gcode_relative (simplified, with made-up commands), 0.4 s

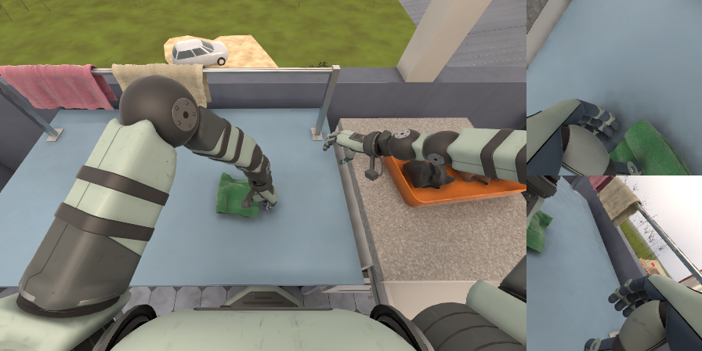R 536 -217 949, 17 18 -97, 69 68 25, 49, tips 13 9 104, 18 70 105, 3 70 105, -11 71 102. L 428 16 825, 0 48 -88, 1 88 48, 46, tips 13 -10 104, 18 -69 105, 4 -69 105, -11 -69 102. Base. Head 0 57. Camera 125 -2 1477, 54 0 -84, 0 -100 0

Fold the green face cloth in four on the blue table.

T1 G91 G1 X1.1 Y1.4 Z1.4 A0.0 B0.0 C0.0 S49.6
T2 G91 G1 X1.0 Y1.8 Z-0.5 A0.0 B0.0 C0.0 S46.0
